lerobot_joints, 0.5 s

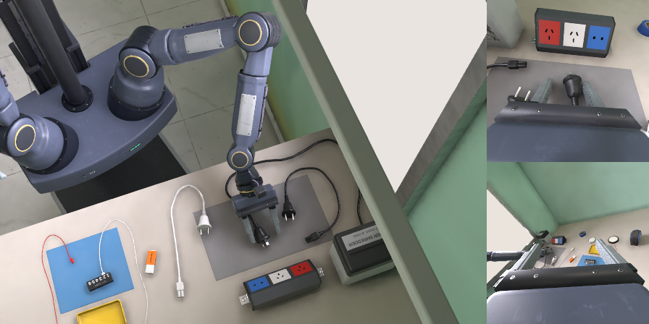R joints 58 -31 -22 137 62 88 78, 255 -306 326, 90 40 -15, 31 -86 -41, 110. L joints 36 50 33 109 22 -24 108, 599 206 25, 75 -20 -63, -26 -97 0, 60. Torso joints 473. Base. Camera 987 -111 1588, -34 23 -91, 58 82 -1
{"right_j1.pos": 58.0, "right_j2.pos": -31.4, "right_j3.pos": -21.7, "right_j4.pos": 137.3, "right_j5.pos": 61.8, "right_j6.pos": 87.9, "right_j7.pos": 77.9, "right_grip.pos": 100, "left_j1.pos": 35.6, "left_j2.pos": 50.1, "left_j3.pos": 33.3, "left_j4.pos": 109.0, "left_j5.pos": 22.2, "left_j6.pos": -23.9, "left_j7.pos": 107.7, "left_grip.pos": 55, "t1.pos": 472.9, "forward.pos": 0.0, "left.pos": 0.0, "turn_left.pos": 0.0}

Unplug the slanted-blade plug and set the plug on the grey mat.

{"right_j1.pos": 58.0, "right_j2.pos": -31.4, "right_j3.pos": -21.7, "right_j4.pos": 137.3, "right_j5.pos": 61.8, "right_j6.pos": 87.9, "right_j7.pos": 77.9, "right_grip.pos": 100, "left_j1.pos": 33.2, "left_j2.pos": 38.6, "left_j3.pos": 32.2, "left_j4.pos": 113.0, "left_j5.pos": 29.9, "left_j6.pos": -18.5, "left_j7.pos": 107.3, "left_grip.pos": 68, "t1.pos": 473.0, "forward.pos": -0.2, "left.pos": 0.0, "turn_left.pos": 0.0}
